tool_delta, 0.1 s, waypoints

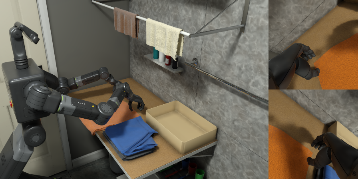R -4 941 1515, -4 100 5, 86 1 51, 40, tips 15 22 124, 21 75 126, 4 77 125, -13 77 122, -28 79 109. L -124 941 1712, 0 100 -2, -87 -1 -50, 42, tips 15 -19 124, 21 -76 125, 4 -76 125, -12 -77 121, -28 -79 109. Base. Camera 1806, 0 46 89, 100 1 0

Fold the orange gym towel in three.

R501507515500496500504t500496500i500502500m500499500r500500500l500500500 L498493515501502500501t500502500i500500500m500500500r500500500l500500500 B500500500
